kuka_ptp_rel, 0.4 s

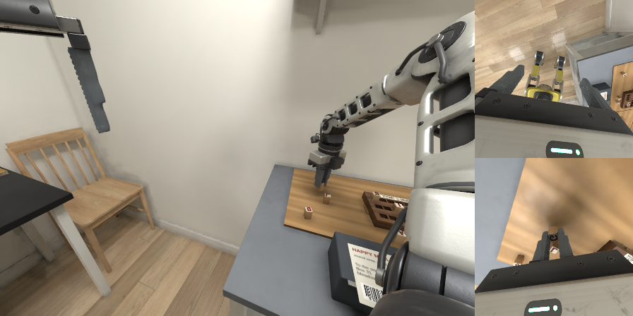R joints -18 131 -34 83 -31 55 -17, 323 -599 59, 0 0 -100, -29 -96 0, 17. L joints 128 10 -76 77 -55 115 -100, 341 5 356, 0 0 -100, 0 -100 0, 110. Torso joints 312. Base. Camera 112 -58 397, 71 -56 -43, -62 -78 0

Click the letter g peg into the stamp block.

R: PTP_REL {A1 15.19, A2 0.01, A3 -10.66, A4 2.09, A5 -4.43, A6 5.05, A7 -15.48}
R: GRIP(8.9)
L: PTP_REL {A1 0.02, A2 -0.13, A3 -0.02, A4 -0.17, A5 -0.02, A6 0.03, A7 -0.04}
